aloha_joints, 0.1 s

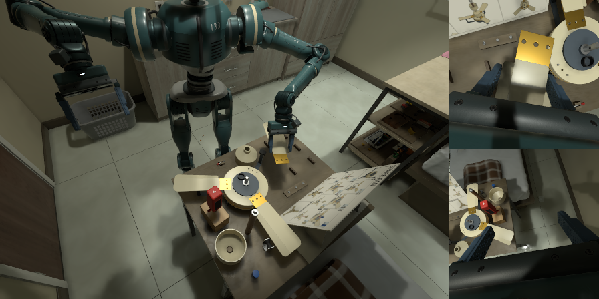R joints -17 108 32 121 -85 54 25, 474 -301 1238, 64 22 -74, 33 -94 1, 110. L joints 43 70 -66 122 -136 62 52, 435 286 943, 46 -5 -88, -11 -99 0, 75. Torso joints 495. Base. Camera 932 -88 1607, -62 16 -77, 21 98 4
[0.746, 1.222, -1.153, 2.137, -2.374, 1.081, 0.904, 0.68, -0.294, 1.883, 0.567, 2.111, -1.480, 0.940, 0.432, 1.00, 0.495, 0.000, 0.000, 0.000]

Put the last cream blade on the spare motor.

[0.721, 1.190, -1.189, 2.103, -2.377, 0.990, 0.754, 0.59, -0.294, 1.883, 0.567, 2.111, -1.480, 0.940, 0.432, 1.00, 0.495, 0.000, 0.000, 0.000]
